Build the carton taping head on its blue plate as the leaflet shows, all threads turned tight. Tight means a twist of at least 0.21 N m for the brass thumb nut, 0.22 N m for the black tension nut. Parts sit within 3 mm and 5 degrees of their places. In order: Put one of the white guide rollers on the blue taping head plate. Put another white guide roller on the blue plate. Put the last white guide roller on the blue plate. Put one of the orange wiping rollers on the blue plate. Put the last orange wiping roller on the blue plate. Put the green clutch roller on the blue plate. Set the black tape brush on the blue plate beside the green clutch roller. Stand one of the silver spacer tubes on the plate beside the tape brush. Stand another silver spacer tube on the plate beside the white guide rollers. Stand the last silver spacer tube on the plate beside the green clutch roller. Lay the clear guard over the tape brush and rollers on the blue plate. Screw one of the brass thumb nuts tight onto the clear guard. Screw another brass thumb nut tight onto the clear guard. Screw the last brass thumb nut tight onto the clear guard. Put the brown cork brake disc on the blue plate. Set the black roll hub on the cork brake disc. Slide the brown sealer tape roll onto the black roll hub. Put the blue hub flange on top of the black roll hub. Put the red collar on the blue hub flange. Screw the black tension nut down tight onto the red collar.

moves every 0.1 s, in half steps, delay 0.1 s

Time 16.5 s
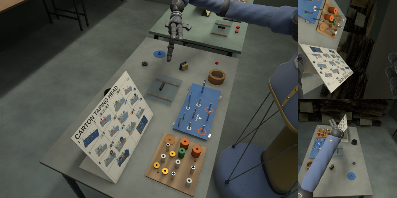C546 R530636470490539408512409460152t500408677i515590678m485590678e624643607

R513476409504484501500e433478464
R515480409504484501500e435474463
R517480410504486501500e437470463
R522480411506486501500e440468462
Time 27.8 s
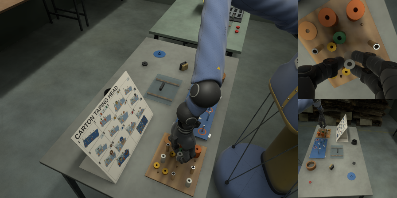C546 R534689369499600500556500417010t500484677i515516678m485516678e567552466

R544470609i500493498e505466605
R545488613t500508497e505476607
R545496611e509482605
R545502603502498498500e509490596
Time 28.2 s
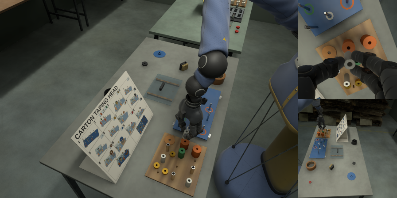C546 R543684393499600499556500417010t500484677i515516678m485516678e569545490

R540504591e508494584
R529506569e506500564
R520508547e503504540
R514510526e500506520
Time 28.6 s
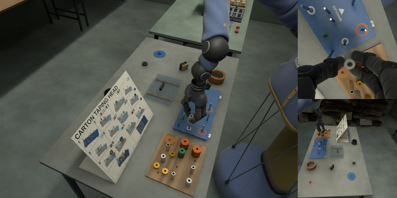C546 R551685411499600499557500418010t500484677i515516678m485516678e571544505

R506508511e498506511
R503504503
hold
hold
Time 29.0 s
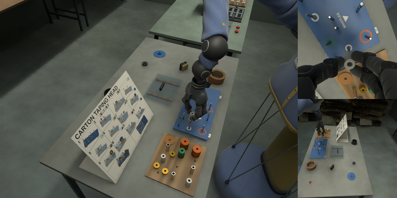C546 R552687414500600500557500418010t500484677i515516678m485516678e571545506

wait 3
R503498495
hold
R501498496
hold
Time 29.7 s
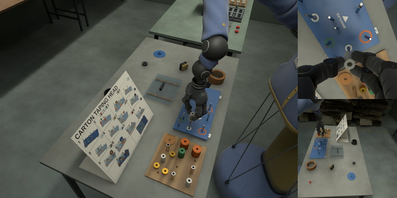C546 R552687414500600500557500418010t500484677i515516678m485516678e571545506

hold
hold
R504508499
R504518499498500498500
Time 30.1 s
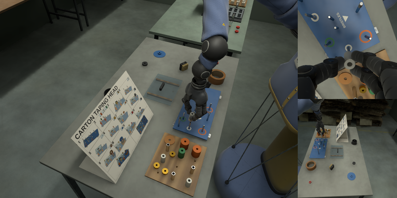C546 R552688414500600500557500418010t500484677i515516678m485516678e571545506

R502522500
R502522500498500498500
R503530497496500499500
R502540498e485532505
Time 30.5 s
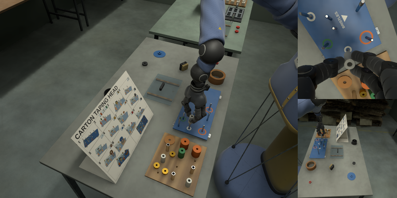C546 R552694414501600497557497418010t500484677i515516678m485516678e568551508

R502546500e483534498
R502544498e483534496
R502532498e486528501
R502518498e492516500
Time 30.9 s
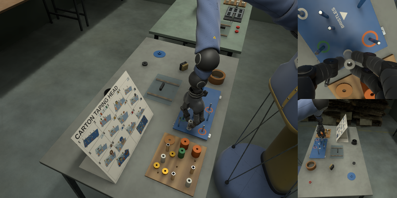C546 R552703414502600497557496418010t500484677i515516678m485516678e565557507

R502508500e496508501
Re498504500
hold
hold
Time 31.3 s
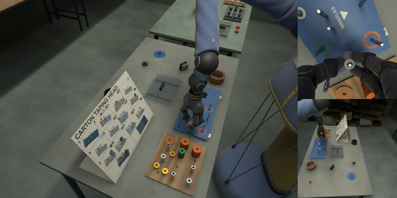C546 R552704414501600497557497418009t500484677i515516678m485516678e565557506

Rt500506498i500494498m500494498
R502496498t500502499i500498499m500498499
R502486498t500499500i500501500m500501500
R501472496t500498500i500502500m500502500
R495452489t500497500i500504500m500504500
R485438477t500496500i500504500m500504500e514468491
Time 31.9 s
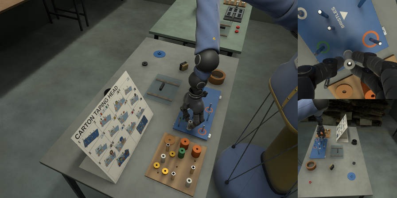C546 R552700414501600497557497418014t500482677i515518678m485518678e566554507

R462448447500502500500t500494500i500506500m500504500e505478458
R441468419502502500500i500503500e494496424
R429486407504502501500t500498500i500501500e485512405
R426496406502504502500e486520401
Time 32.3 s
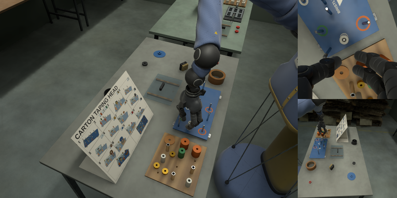C546 R542691401502600498556497417024t500476677i515523678m485522678e566552492

R429498407502504502500
R431498409
R436502414501502504500
R443506425e499528410
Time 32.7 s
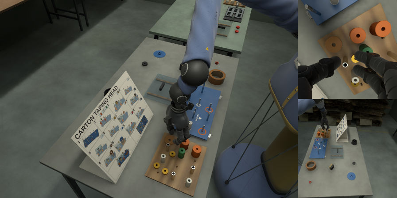C546 R526691381502600499554498416024t500476677i515523678m485522678e565557470

R457506442501502504500
R471506459
R483510479
R494510491
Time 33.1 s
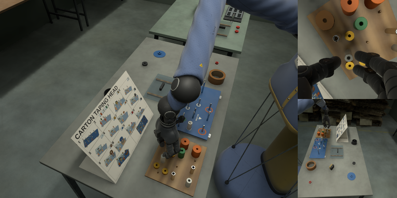C546 R517693369501600500553500416024t500476677i515523678m485522678e565561458

R500504498
hold
hold
hold
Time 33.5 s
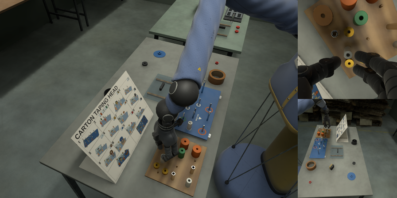C546 R516694369500600500554500416024t500476677i515523678m485522678e565562458

hold
hold
hold
R502498502
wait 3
R502506500
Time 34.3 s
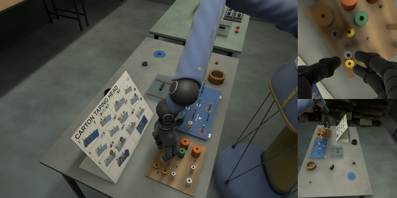C546 R516694369500600500553500416024t500476677i515523678m485522678e565562458

R502518502
R500530502
R500538502
R504538499
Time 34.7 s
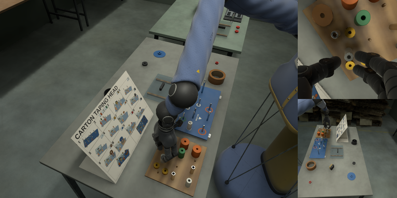C546 R516699369500600500553500415024t500476677i515523678m485522678e563566458

R504530499e488536501
R502520500e487536505
R502512500e489530506
Re492522502
